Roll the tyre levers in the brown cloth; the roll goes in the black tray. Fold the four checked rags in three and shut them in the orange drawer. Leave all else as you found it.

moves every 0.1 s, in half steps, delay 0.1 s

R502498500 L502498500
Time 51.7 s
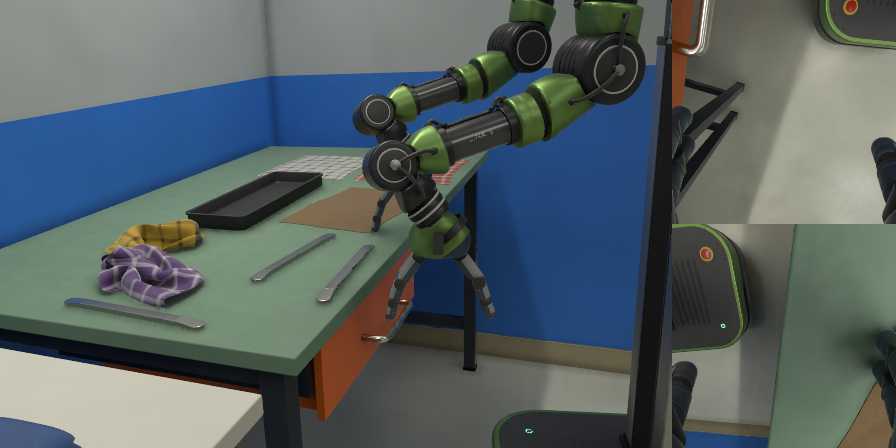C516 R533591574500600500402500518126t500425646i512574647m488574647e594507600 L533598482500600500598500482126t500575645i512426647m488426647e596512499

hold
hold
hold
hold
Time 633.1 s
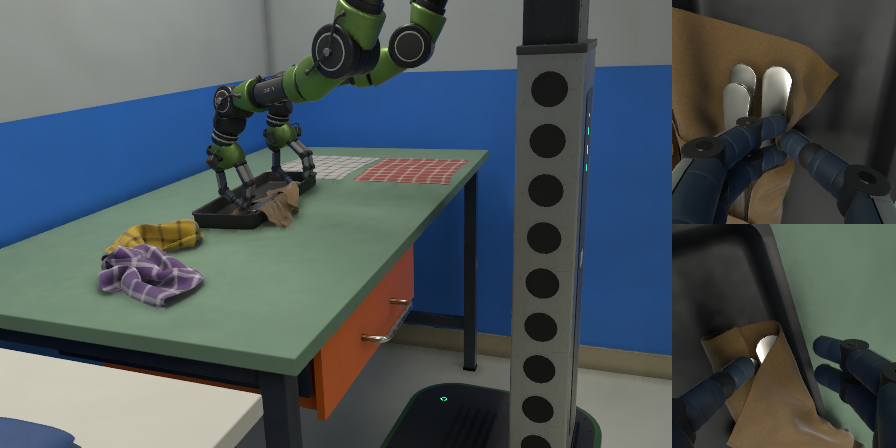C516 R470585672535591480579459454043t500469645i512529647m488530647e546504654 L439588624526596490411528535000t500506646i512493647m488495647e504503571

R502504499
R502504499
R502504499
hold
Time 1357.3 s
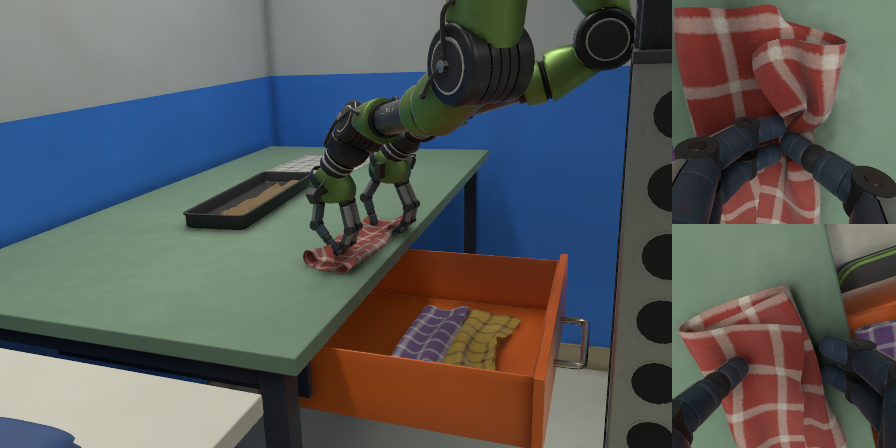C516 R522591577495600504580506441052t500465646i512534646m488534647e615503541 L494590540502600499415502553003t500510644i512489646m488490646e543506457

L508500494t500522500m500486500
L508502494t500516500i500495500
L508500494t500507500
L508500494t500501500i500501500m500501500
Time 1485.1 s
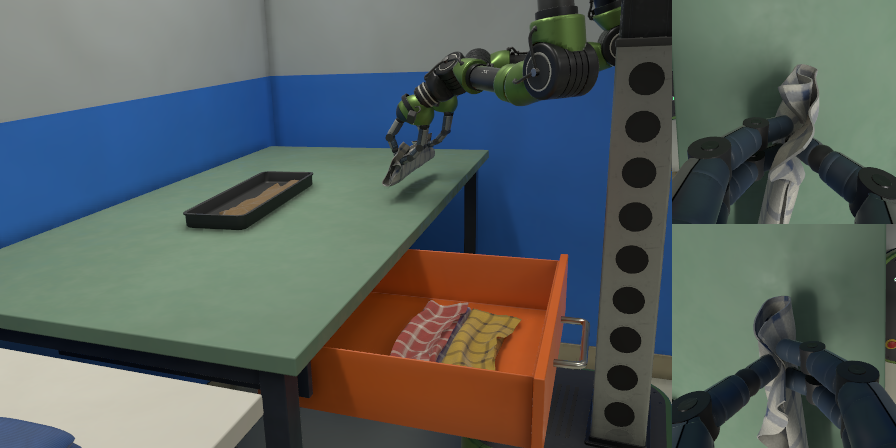C516 R562570692474596509584527453000t500488645i512503647m488505646e673511662 L539570640474596509409473531000t500512644i512498646m488497646e599516553

B470516503
B478511503
B487507502
B495504501
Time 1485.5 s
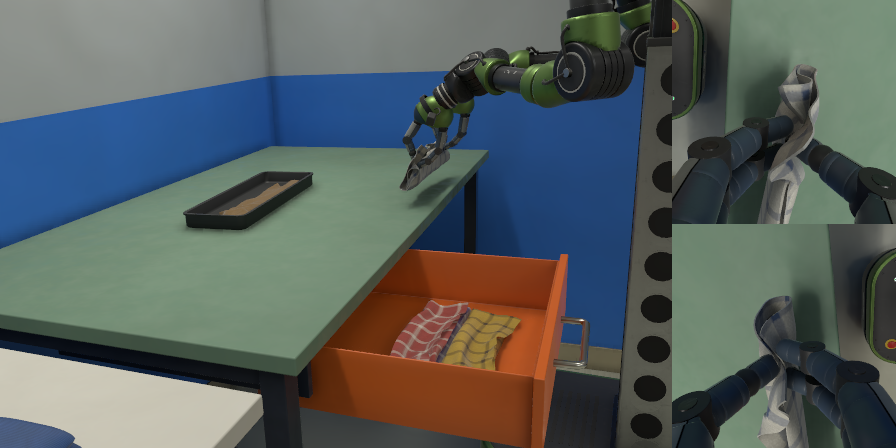C516 R570569681474596509584527454000t500488645i512503647m488505646e682511651 L546569628474596508409473530000t500512644i512498646m488497646e609516540

B499506500
B498512500
B495522501
B492531502
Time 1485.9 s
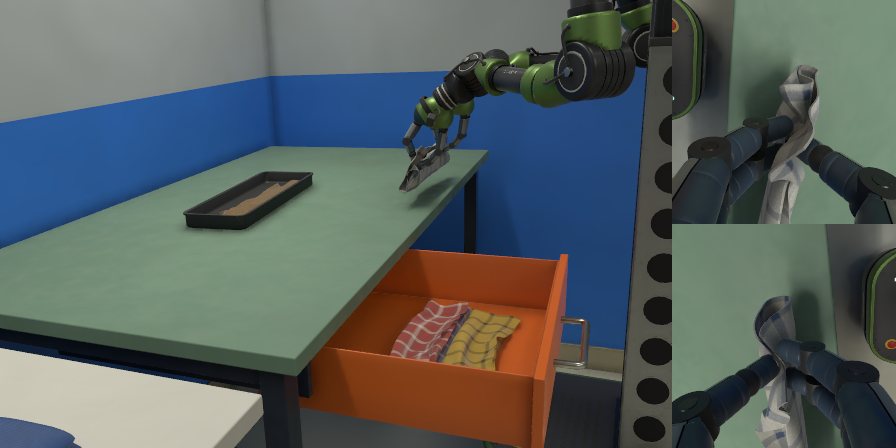C516 R568570678475596508585526453000t500488645i512503647m488505646e681511645 L545570625474596507409473530000t500512644i512498646m488497646e609516534

B490539503
B488546503
B486552503
B485557503
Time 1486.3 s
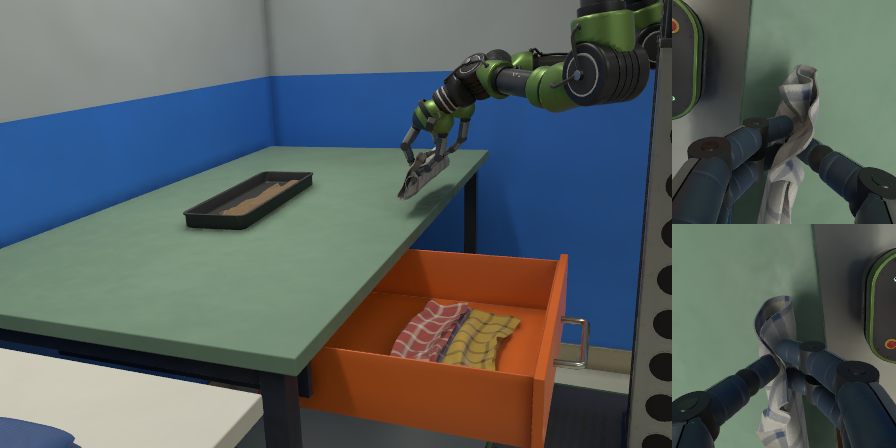C516 R565570659474596508585527454000t500488645i512503647m488504646e679511632 L542570606474596508408473529000t500512644i512498646m488497646e607516520

B485561504
B484565505
B483568505
B482570504
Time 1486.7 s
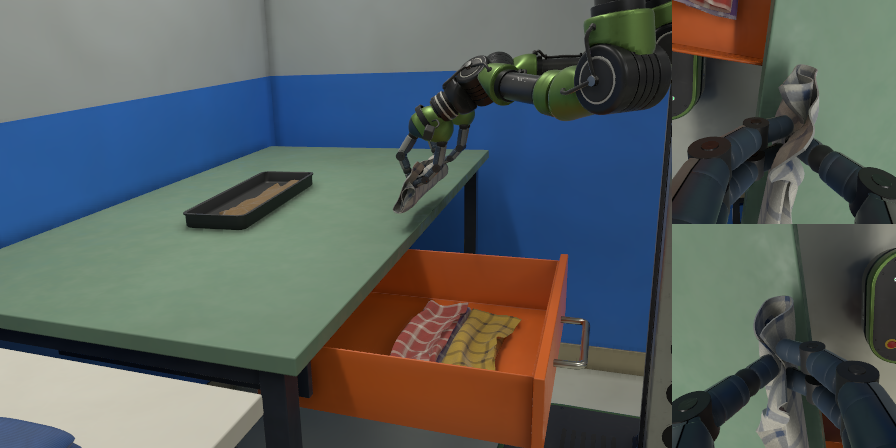C516 R559570632474596508585526455000t500488645i512503647m488504646e673511606 L537570579474596507408473528000t500512644i512498646m488497646e603516494

B482571504
B482570504
B483567505
B484564504
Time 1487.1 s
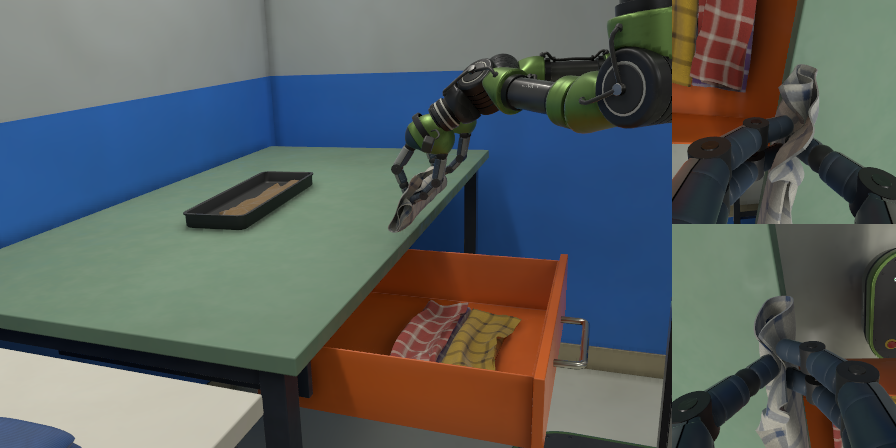C516 R553570596474596508586527457000t500488645i512503647m488504646e667511569 L531570543474596507408473527000t500512644i512498646m488497646e598516456

B485561504
B486556503
B487550503
B489544503
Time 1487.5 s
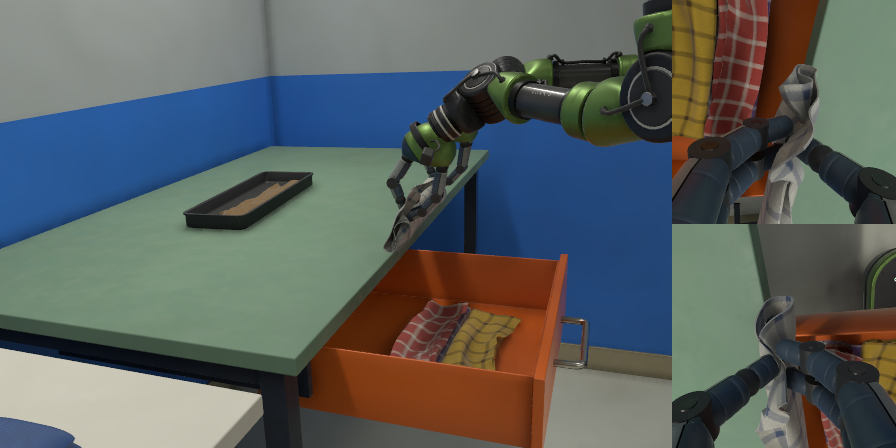C516 R548570574474596508586527457000t500488645i512503647m488504646e663511550 L527570520474596507407473526000t500512644i512498646m488497646e595516436

B491537503
B493529502
B495520501
B497511501
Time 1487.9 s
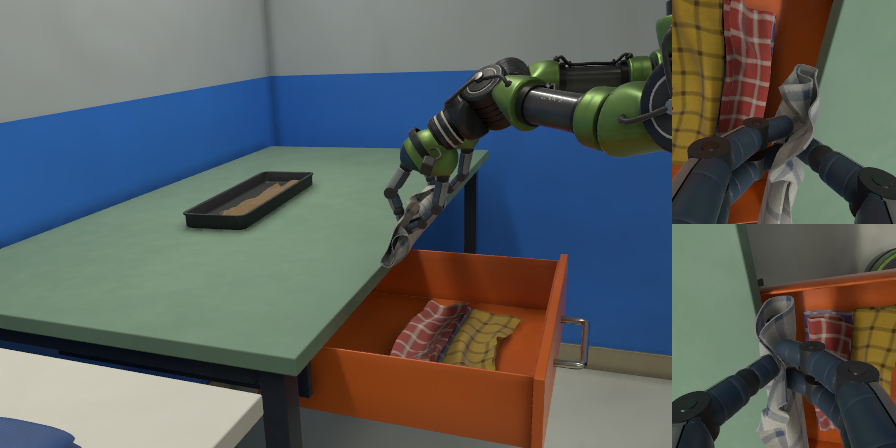C516 R546570557474596508587527458000t500488645i512503647m488504646e660511532 L525570503474596507407473525000t500512644i512498646m488497646e593516418

hold
hold
hold
hold
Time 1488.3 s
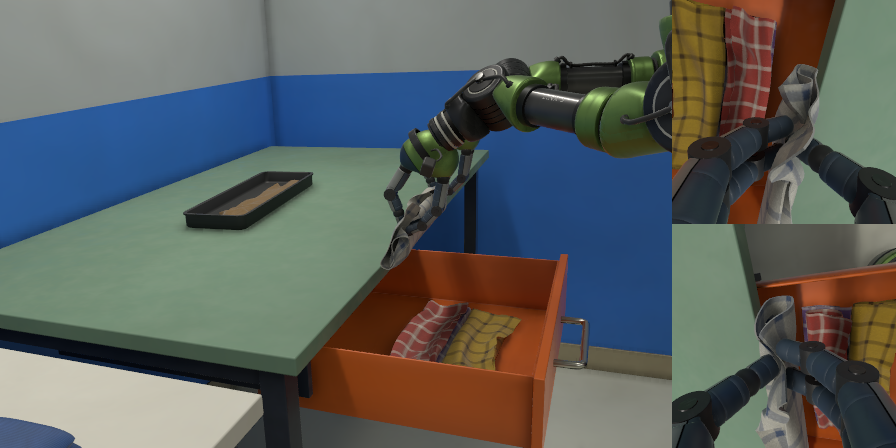C516 R546570557474596507587527458000t500488645i512503647m488504646e660511531 L525570503474596507407473525000t500512644i512498646m488497646e593516417

hold
hold
hold
hold
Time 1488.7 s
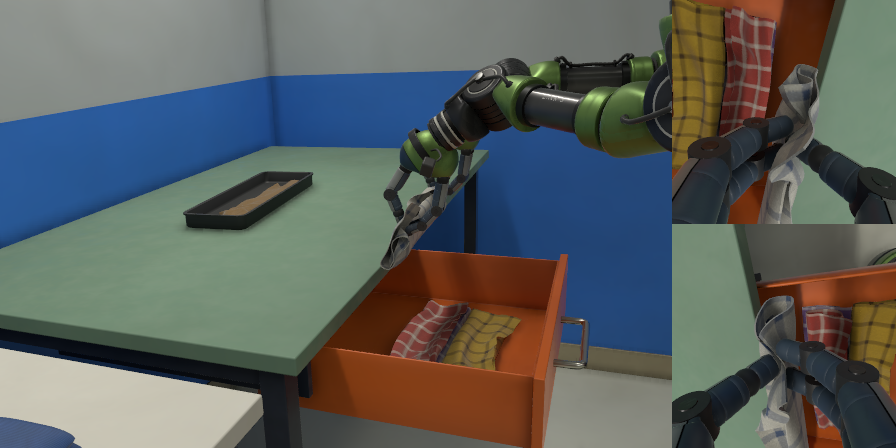C516 R546570556474596507587527458000t500488645i512503647m488504646e660511531 L525570503474596507407473525000t500512644i512498646m488497646e593516417

hold
R503502497 L503502497
R506504489501500502500 L504504490501502502500
R512512476503502503500 L508512477503502503500
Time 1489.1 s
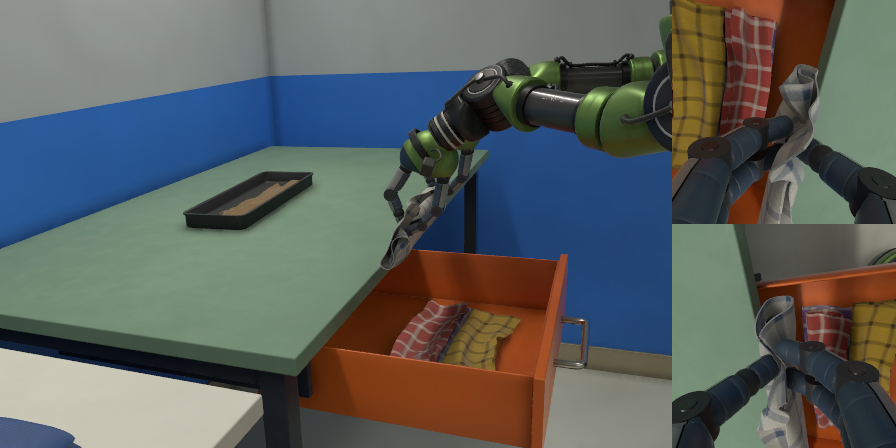C516 R546570556474596507587527458000t500488645i512503647m488504646e660511531 L525570502474596507407473525000t500512644i512498646m488497646e593516416

R517518463504504505500 L512518465504504505500
R524528447505506507500 L519528449507504506500
R530538436506506509500 L524536441507506508500
R537554436506504510500 L531552438508504510500
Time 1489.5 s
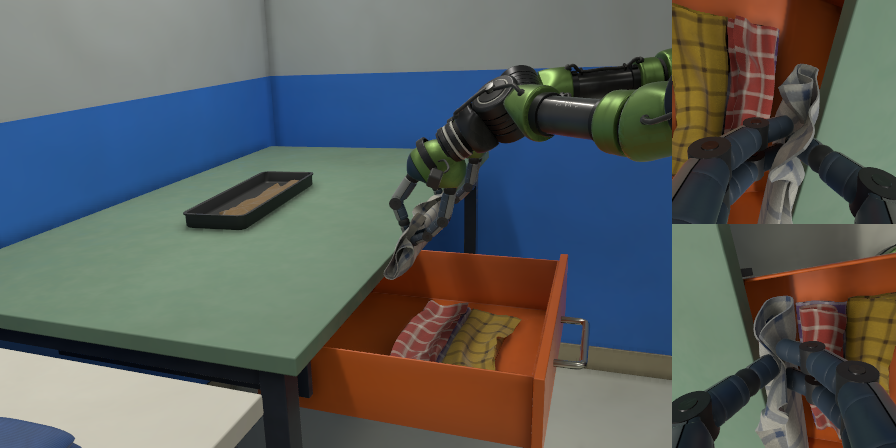C516 R548573550472595510585530457000t500488645i512503647m488504646e663510535 L527573497472595510408470527000t500512644i512498646m488497646e596515411

R538568439506502510500 L536568440506504510500
R542578444504500511500 L542580442506502510500
R539584448504500511500 L541586447504502511500
R536588455504500511500 L538592455504500511500
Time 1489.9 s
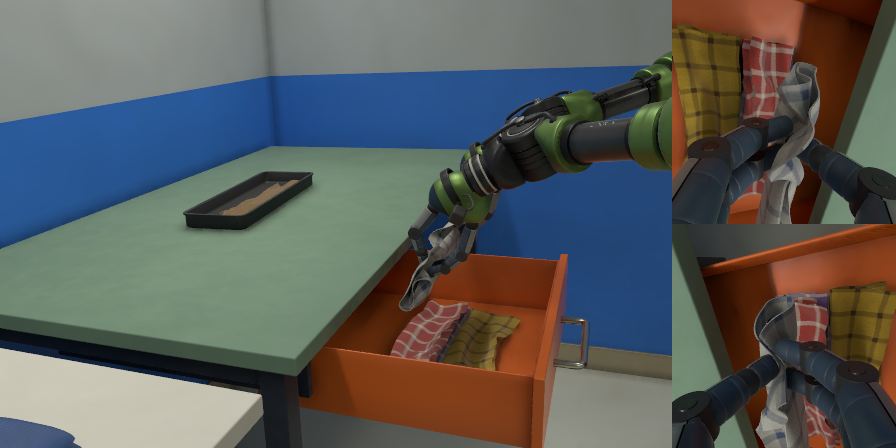C516 R555584540467593514583536457000t500488645i512503647m488504646e665509547 L533584487466593514411464527000t500512644i512498646m488497646e600511401

R529594465504500511500 L532596466504500509500
R523600478502500510500 L523600478504500509500
R520604485 L520602485
R531596485498500501500 L531596485500500500500
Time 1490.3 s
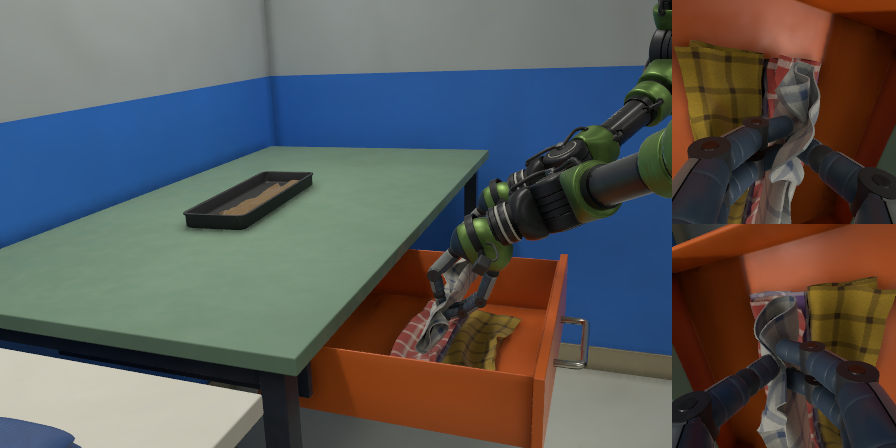C516 R559600535461591516580542458000t500488645i512503647m488504646e658510556 L538600482461591515413458526000t500512644i512498646m488497646e596510398

R546586481496500491500 L546586480496500491500
R552570479492500480500 L552570479492500480500
R550560480488500470500 L549558478488500470500
R539546484486500465500 L536546483486500465500
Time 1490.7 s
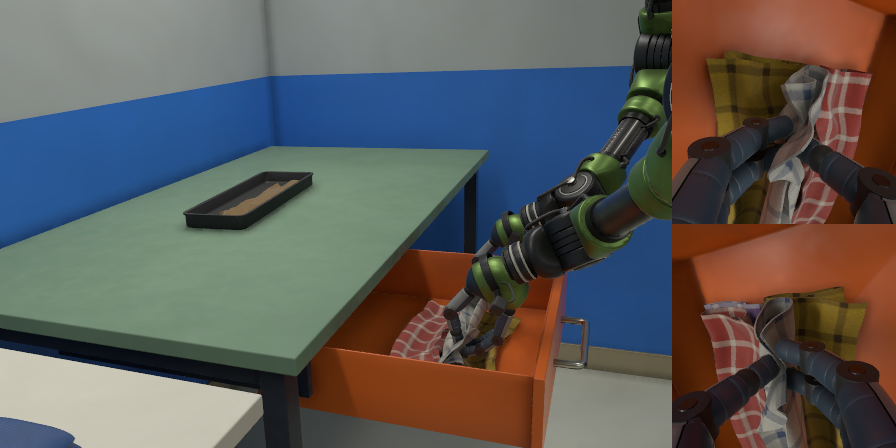C516 R566614532466593514582536457000t500488645i512503647m488504646e652512557 L544614479466593513411464527000t500512644i512498646m488497646e591512402

R528536489487500467500 L526538490486500465500
R517526493488500470500 L517528493488500470500
R509520496488500477500 L509520496490500476500
R504512499491500482500 L506512498493500483500
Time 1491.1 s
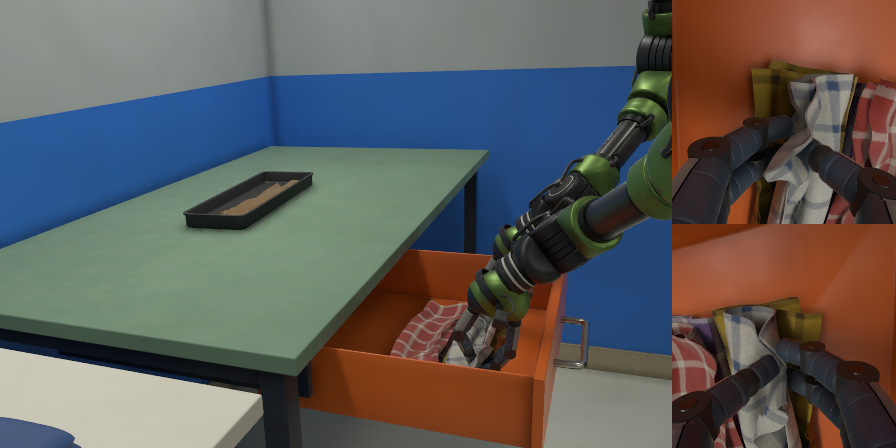C516 R571620530484598507587518455000t500489644i512503647m488504646e652513553 L549620477484598506406483529000t500512644i512498646m488497646e593513405

L502506499496500489500
R500502500498500494500
hold
hold
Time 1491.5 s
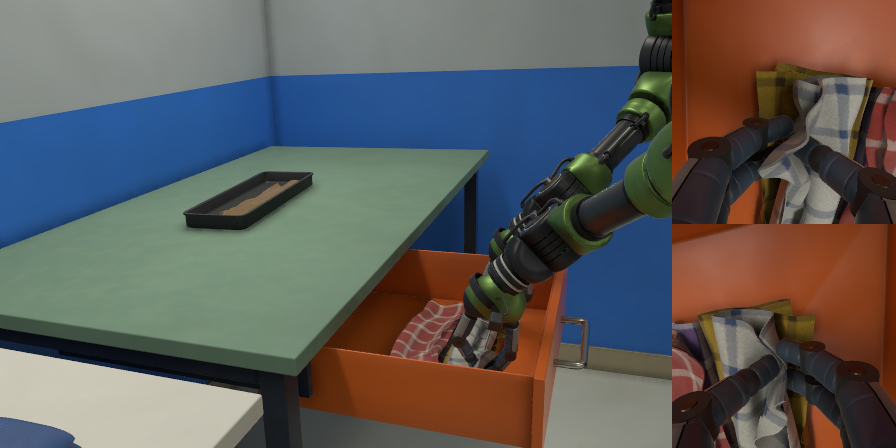C516 R571621530490599504588511454000t500489644i512503647m488504646e652513550 L550621477490599504405489530000t500512644i512498646m488497646e595513407

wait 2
R500500500499500498500t500514494i500486493 L502500499499500498500t500487494m500511495
Rt500505497i500496496m500499498 L502502499t500495497i500502497m500501497
R500502500499500496500t500490500i500516499m500516501 L500502500499500496500t500510501i500483501m500484501
R500502500498500494500t500479501i500521499m500522501 L500502500498500494500t500521502i500478501m500472501
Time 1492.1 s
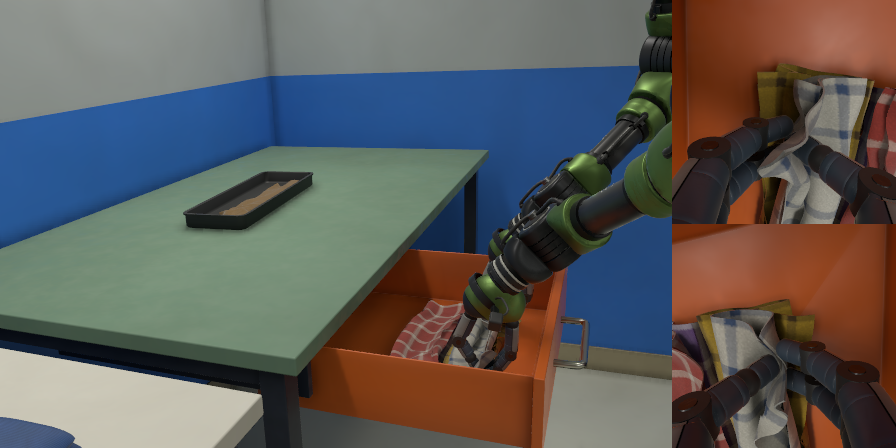C516 R571622530491600504588510454000t500489644i512503647m488504646e652513550 L550622477491599503405490530000t500512644i512498646m488496646e595513407

R500504500498500494500t500477501i500528500m500524501 L500502500498500494500t500523502i500472501m500473501
R500502500498500494500t500486501m500517501 L500502500499500492500t500514501m500483500
R502502499498500494500i500511500m500510500 L500504500498500494500
R502502499497500493500 L500504500498500494500
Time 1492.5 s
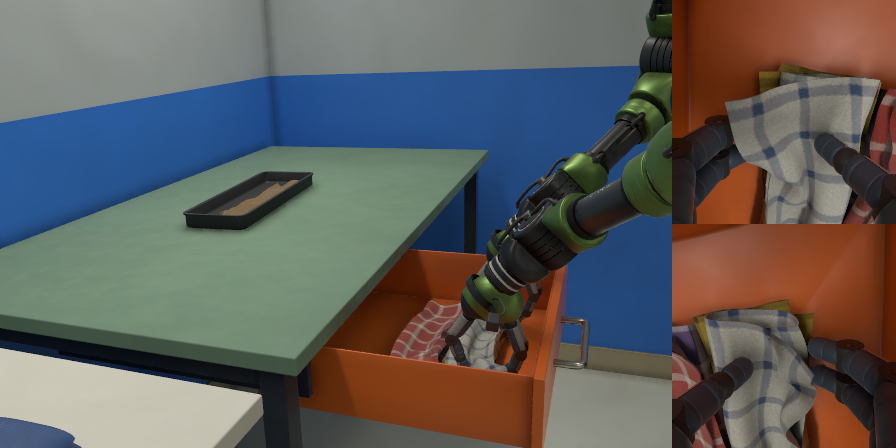C516 R571622530494600503589507454044t500467645i512529646m488528647e651514549 L550622477494600502405493530045t500533646i512471647m488470647e596514408

R500502500497500493500 L500502500498500494500
R498502501497500493500 L500502500497500493500
R498502501498500494500 L498502501497500493500
R498502501498500494500 L498502501497500493500
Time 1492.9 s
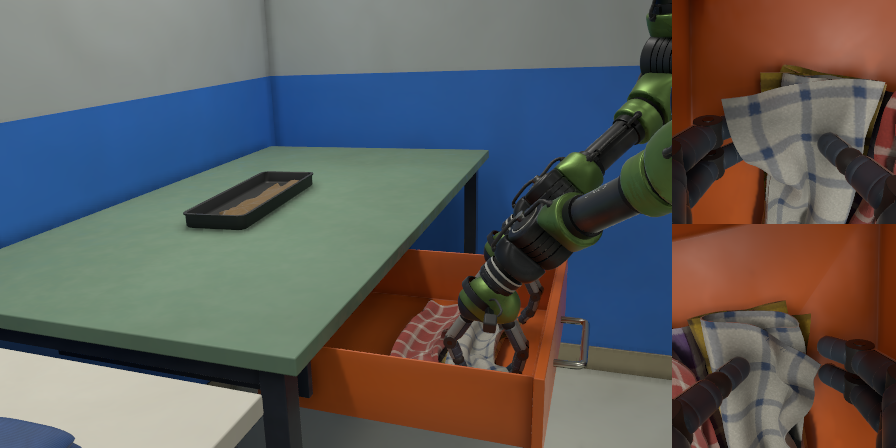C516 R572623530498600501589502454050t500466646i512532646m488533647e651514547 L550623477497600501405497530050t500534646i512467647m488467647e596514409

R500502500498500494500 L498500501498500494500
R498502501498500494500 L500500500498500494500
R498502501497500493500 L498500501498500494500
R498500501497500493500 L498502501497500493500
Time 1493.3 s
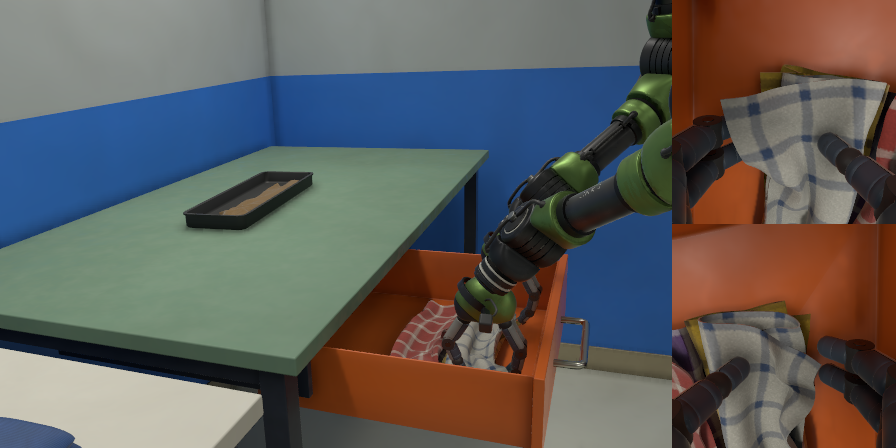C516 R571623530501600500589499454050t500466646i512533646m488533647e650514546 L550623477501600500405501530050t500534646i512467647m488467647e597514411

R498500501497500493500
R498500501498500494500 L498500501498500494500
R498500501499500496500 L498500501498500494500
R499500503499500496500
